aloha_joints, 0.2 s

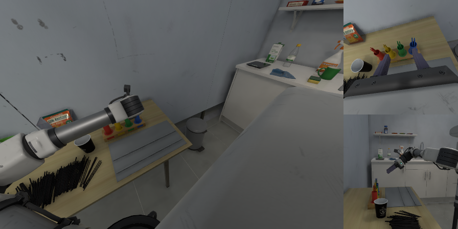R joints -40 102 79 130 126 84 95, 735 -190 208, 78 -12 -61, -16 -99 0, 60. Torso joints 520. Base. Camera 234 -56 572, 58 -50 -64, -66 -75 0
[-0.695, 1.772, 1.383, 2.261, 2.208, 1.467, 1.667, 0.54, 0.520, 0.000, 0.000, 0.000]

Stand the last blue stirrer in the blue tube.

done
